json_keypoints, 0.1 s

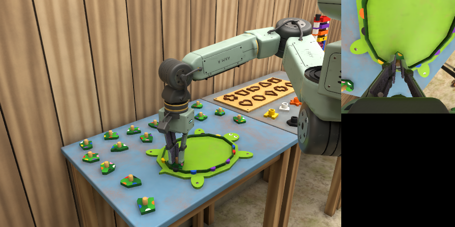R 577 102 41, 0 0 -100, -93 -38 0, 10. Base. Camera 28 551 497, 72 -56 -41, -63 -78 -3
{"arm": {"points": [577.0, 102.2, 160.7, 591.0, 108.0, 40.7, 562.8, 96.5, 40.7]}, "base": [0.0, 0.0, 0.000]}

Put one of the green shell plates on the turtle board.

{"arm": {"points": [576.6, 102.1, 158.7, 589.1, 107.3, 38.7, 563.9, 97.1, 38.7]}, "base": [-0.2, -0.1, 0.000]}
